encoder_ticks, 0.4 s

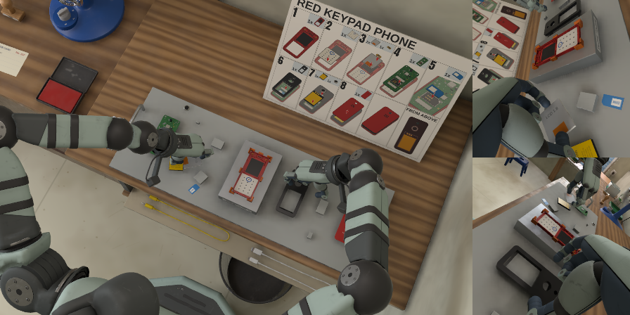R joints 127 30 26 81 5 -64 -92, 502 -188 887, -22 -1 -97, 1 100 -1, 36, tips 13 6 94, 13 73 95, 5 36 62, -8 34 55. L joints 129 36 50 119 31 -3 -59, 463 83 873, -3 3 -100, -62 78 4, 25, tips 13 -14 91, 14 -65 91, 5 -38 54, -9 -35 48. Torso joints 624. Base. Camera 118 -203 2201, 28 14 -95, 42 -91 -1
3492,2391,2344,2973,2109,1316,1002,36,13,6,94,13,73,95,5,36,62,-8,34,55,3513,2461,2615,3397,2403,2014,1380,25,13,-14,91,14,-65,91,5,-38,54,-9,-35,48,624,0,0,2048

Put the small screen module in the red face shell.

3493,2391,2344,2973,2109,1316,1002,36,13,6,94,13,72,95,5,37,62,-8,34,55,3495,2314,2681,3361,2501,2119,1675,9,13,-17,90,14,-61,90,5,-38,54,-9,-35,48,623,0,0,2048
